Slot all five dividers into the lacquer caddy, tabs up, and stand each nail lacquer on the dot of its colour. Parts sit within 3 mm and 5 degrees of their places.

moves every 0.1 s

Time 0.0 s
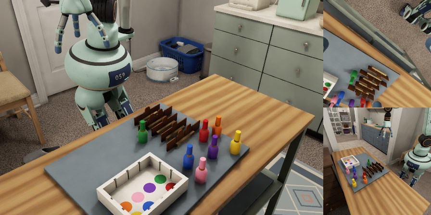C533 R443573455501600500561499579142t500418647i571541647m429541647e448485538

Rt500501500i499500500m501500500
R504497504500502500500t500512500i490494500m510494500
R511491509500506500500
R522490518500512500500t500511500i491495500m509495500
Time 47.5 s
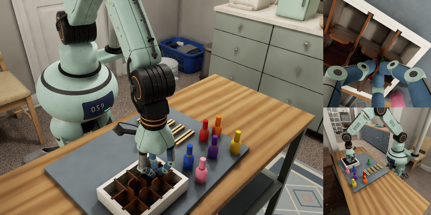C533 R502629375503600499569499572005t500488646i508506646m493506646e466514436

Rt500494500i505502500m494502500
Ri505501500
Rt500498501i504501501m497501501
hold
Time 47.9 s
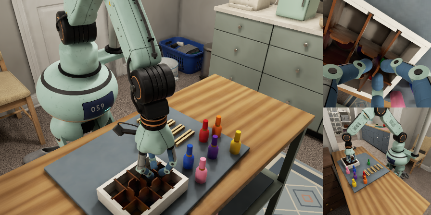C533 R502629375503600499569499572015t500483647i513508646m488508646e466514436

R501498501t500501500m499500500
R502490502500501500500m499500500
R504481506500503500500t500494500i506503500m494503500
R512470516500508500500t500494500
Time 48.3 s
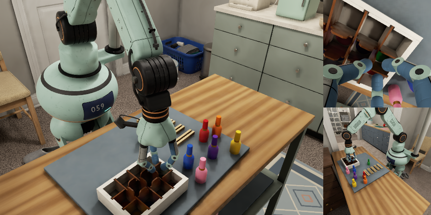C533 R503623377503600499572499569020t500481647i515509646m485509647e465512438

R521467526500514500500
R528476535500520500500
R533489541501523501500
R535496543501524501500
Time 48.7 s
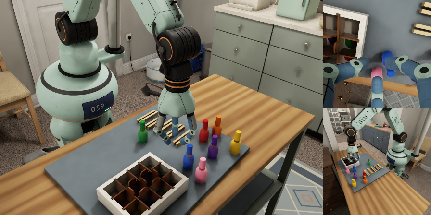C533 R517614393501600498590500544028t500478647i519511647m481511647e468505449

R534499542501524500500
R534500542501524500500
R534501542501523500500
R534504542501523500500
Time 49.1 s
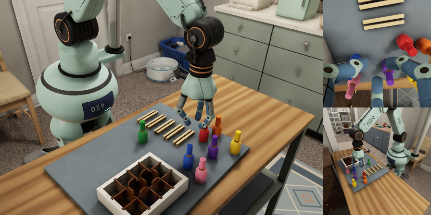C533 R530614409500600499599500514028t500478647i519511647m481511647e474503457

R529507536501521500500
R521510527501515499500
R513510516501509499500
R505506506
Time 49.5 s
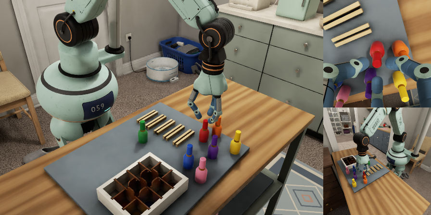C533 R540618421500600499600500490028t500478647i519511647m481511647e480505460

R501502501
hold
hold
R499504500
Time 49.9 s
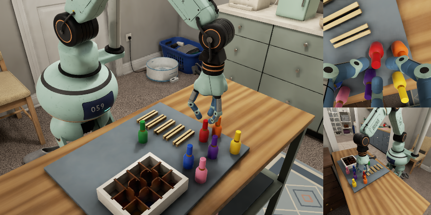C533 R540619422500600500599500490028t500478647i519511647m481511647e480506460

R499508500
R499510500500501500500
R500509500t500505500i496498500m504497500
R500507500
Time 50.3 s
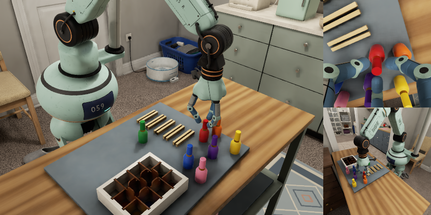C533 R540623422500600500599500489024t500480647i518510647m483510647e481507459

R500504500t500505500i496498500m505497500
Rt500505500i496497500m505497500
Rt500505500i496497500m505497500
Rt500505500i496497500m505497500
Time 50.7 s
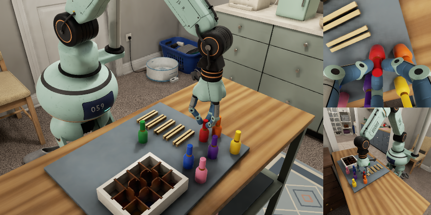C533 R540623422500600500599500489015t500485647i514508647m487508647e481507459

Rt500500499i495497500m501500500
Rt500503498i497498498m505497497
Rt500508496i491495495m511493494
R500499500t500511495i489494493m514492492
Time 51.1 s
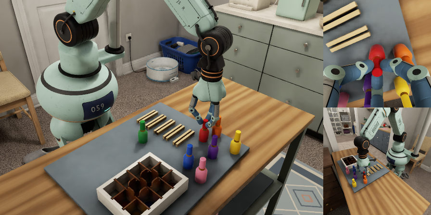C533 R540623422500600500599500489012t500486646i512506647m488507647e481507459

R500491500m513492493
R500480499
R497464496500501500500
R494454490500503500500i489494494m512492493
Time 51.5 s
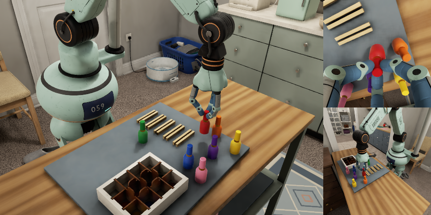C533 R539615421500600500599500488011t500487646i512506646m489507647e478504461

R487456476500507500500t500511495i487493493m513491492
R479465461500512500500t500512494i485493491m515490490
R475480452500514501500t500513493i484492490m517490489
R473492447500515501500
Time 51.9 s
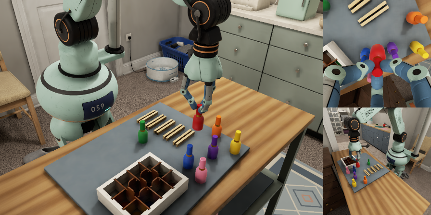C533 R531599406500600500596500473010t500487646i512507646m489507647e471501458

R472499447500515500500t500513494
R472502447499516500500
R472511448499516501500
R474519450499515501500
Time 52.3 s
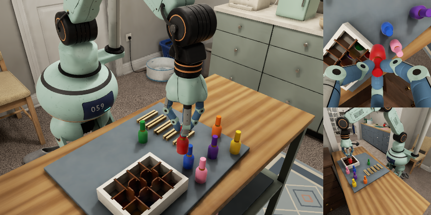C533 R517602380500600500586500449010t500487646i512507646m489507647e469506447

R480520462499511500500
R488515477499507500500
R494508489t500511494i487493492m514491491
Rt500509496i489494494m511492493
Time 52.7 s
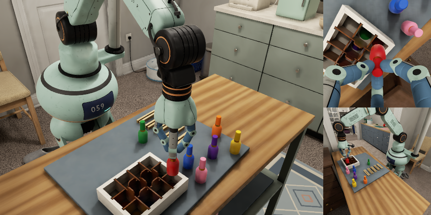C533 R512608371499600499581500441010t500487646i512507646m489507647e468512439

hold
hold
Rm512492493
R500501500
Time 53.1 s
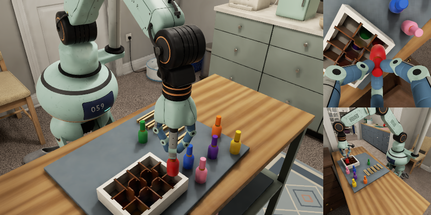C533 R512608371499600499581500441011t500487647i512507646m488507647e468512439

R501504500
R501508500500500501500
R501514500
R501520500
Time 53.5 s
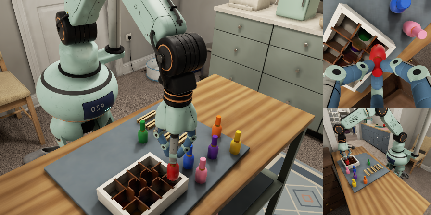C533 R513613371498600499581501441011t500487647i512507646m488507647e469514438

R500523500
R500521500
R500516500
R500510500t500507497i492495496m509494495
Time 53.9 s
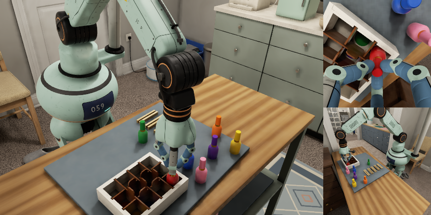C533 R513621371498600499581501441011t500487647i512507646m488507647e471517436

R500505500t500502499i497498499m503498499
R500502500t500499500i501501500m499501500
Rt500497500i503502500m497502500
Rt500496500i503502500m497502500
